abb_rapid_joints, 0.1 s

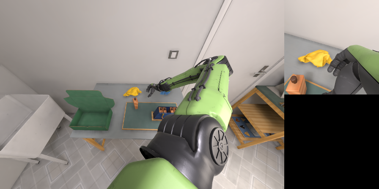R joints -49 91 94 -10 144, 424 -510 226, 29 38 -88, 71 -70 -7, 47, tips 15 14 125, 24 76 126, 6 76 126, -10 40 66. Torso joints 885. Base. Head -49 49. Camera 102 -59 838, 44 -50 -75, -75 -66 0
MoveAbsJ [-48.7,91.4,93.7,-10.3,144.1], vmax, fine, tool0;
g_MoveTo 47.0;
Set_thumb [15.3,14.4,124.8];
Set_index [24.2,76.4,125.7];
Set_middle [6.5,76.5,125.7];
Set_ring [-9.8,40.1,65.6];
Set_torso [885.1];
Set_base [0.0,0.0,0.0];
Set_head [-48.7,48.7];

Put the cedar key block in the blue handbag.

MoveAbsJ [-54.7,104.3,97.7,-17.5,148.8], vmax, fine, tool0;
g_MoveTo 43.6;
Set_thumb [15.3,13.4,124.8];
Set_index [24.2,75.1,125.6];
Set_middle [6.5,74.5,125.7];
Set_ring [-9.8,40.1,65.7];
Set_base [0.1,0.0,0.0];
